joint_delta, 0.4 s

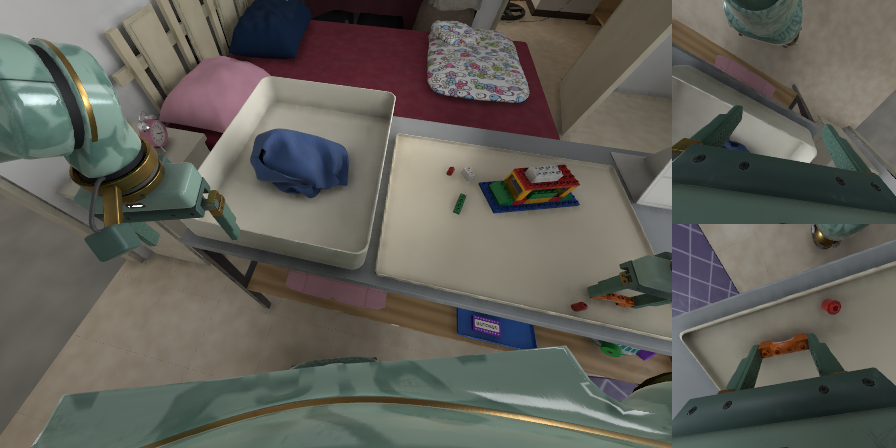R joints -21 39 49 111 103 -136 54, 243 -568 26, 0 0 -100, 38 93 0, 63. L joints 95 53 -76 138 137 -123 127, 357 193 195, 0 0 -100, 0 100 0, 110. Torso joints 254. Base. Camera 169 -6 512, 51 -4 -86, -8 -100 0

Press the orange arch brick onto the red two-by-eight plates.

R415592559531618501666491 L501500500499501500500500 B500500500
